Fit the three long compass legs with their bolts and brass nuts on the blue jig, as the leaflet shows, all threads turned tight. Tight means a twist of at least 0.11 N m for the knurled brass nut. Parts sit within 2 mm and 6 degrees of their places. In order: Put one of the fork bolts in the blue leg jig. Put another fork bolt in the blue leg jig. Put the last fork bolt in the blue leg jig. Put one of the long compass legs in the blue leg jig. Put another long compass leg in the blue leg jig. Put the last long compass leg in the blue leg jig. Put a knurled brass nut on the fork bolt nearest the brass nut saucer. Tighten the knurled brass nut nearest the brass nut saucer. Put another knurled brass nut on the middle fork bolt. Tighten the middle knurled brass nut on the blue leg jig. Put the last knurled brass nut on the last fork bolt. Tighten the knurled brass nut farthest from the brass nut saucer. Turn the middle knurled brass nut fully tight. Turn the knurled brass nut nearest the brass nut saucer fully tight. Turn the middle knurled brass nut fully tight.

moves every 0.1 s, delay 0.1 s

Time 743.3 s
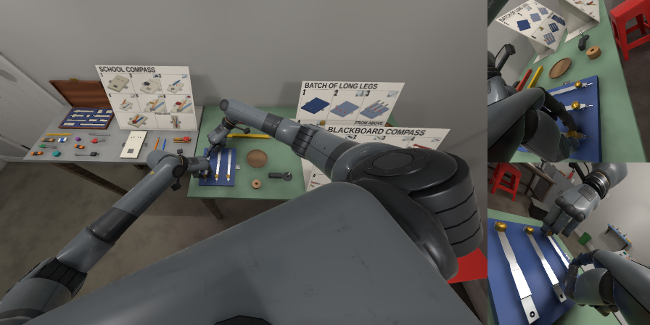C561 R469667359487599492416485448000t535577594i530610620m506540565r487538559e550593318 L459663324500600500414500449000t516465623i524442624m506456566r487459558e403600233 E476561

Ri501496502 L500500500500501500500
Ri501496502 L500500500500507500500
Ri501496501 L500500500500513500500
Ri501496501 L500500502500517500500
Ri501496501 L500499505500519500500t507472488i498522488r500499499
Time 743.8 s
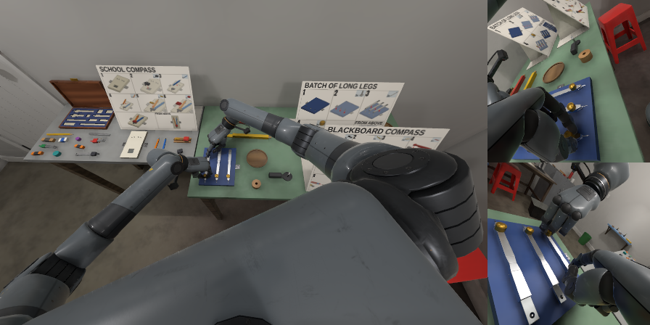C561 R469666360487599492416485448000t535577594i529609621m506540565r487538559e550593319 L460663324500600500407500463000t514464622i524446623m506455564r487458557e402598238 E476561

Ri501497501 L500499505500519500500
Ri501497501 L500499505500516500500
Ri501497501 L500499505501509500500
Ri501497501 L500500505501503500500
Ri501497501
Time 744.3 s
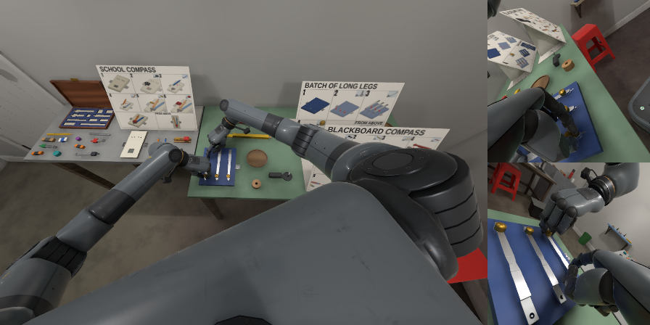C561 R470666360487599492416485448000t535577594i529609621m506540565r487538559e550593319 L460663324500600500401500485000t517463622i524447623m506455564r486457556e402596244 E476561

Ri501497501 Lt503475488i498522487
Ri501497502
Ri501497502 Lt503481492i499517491
Ri501498501 Lt501493498i499506498
Ri501498501 Lt501500500i500499500
Ri501498501 Lt500501500i500498500
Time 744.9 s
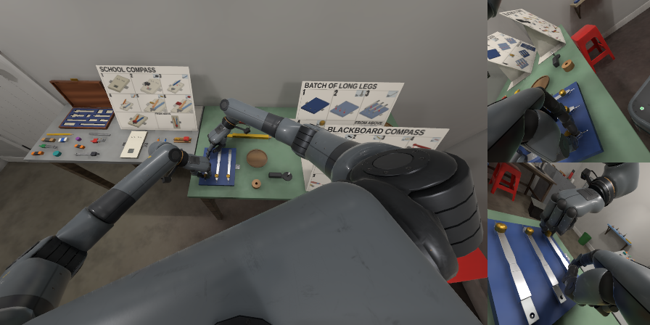C561 R470666360487599492416485448000t535577594i529609621m506540565r487538559e550593319 L460663324500600500401500485000t516464623i524447623m506455564r486457556e402596244 E476561

Ri501498501 Lt500501500i500497500
Ri501499500 Lt500500499i500497500
Ri501497501 Lt500504499i501495500m500500502r500501502
Ri501498500 Lt500504500i501493501m500501505r500501505
Ri501497501 Lt500504501i501492502m500502507r500501505
